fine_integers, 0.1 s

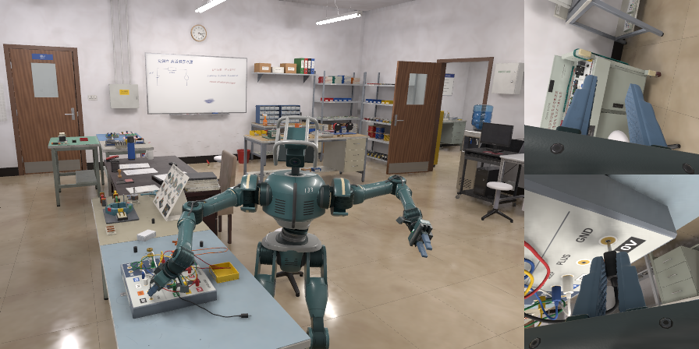R 544 -517 79, -17 -62 -77, 96 -26 0, 12. L 398 502 233, 94 0 -35, -34 -20 -92, 30. Base. Camera 1821 -38 846, -97 -6 -23, -7 100 2
54390,-51736,7938,20848,15892,-7521,1174,39844,50249,23318,-16406,13411,-11349,2976,0,0,0

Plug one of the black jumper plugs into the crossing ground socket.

54390,-51737,7438,20849,15893,-7521,1,39857,50276,23297,-16406,13410,-11348,2975,-8,1,-3
